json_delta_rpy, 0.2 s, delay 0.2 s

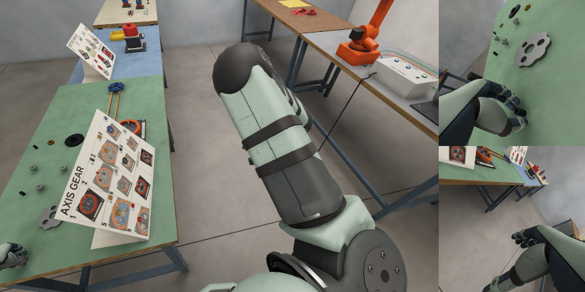R 419 -378 173, 0 1 -100, 98 -17 0, 81, tips 13 -10 103, 18 89 104, 3 90 105, -11 90 102. L 581 411 20, 0 -1 -100, -99 -12 0, 21, tips 12 -22 105, 20 -56 105, 5 -56 106, -8 -34 55. Base. Head -33 49. Camera 120 -42 730, 55 -36 -76, -55 -84 0

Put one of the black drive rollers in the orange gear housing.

{"left": {"grip": 0.08, "thumb": {"thumb_x": 0.1, "thumb_y": -2.2, "thumb_z": 0.1}, "index": {"index_x": 0.0, "index_y": 2.7, "index_z": 0.1}, "middle": {"middle_x": 0.0, "middle_y": 3.1, "middle_z": 0.1}}}
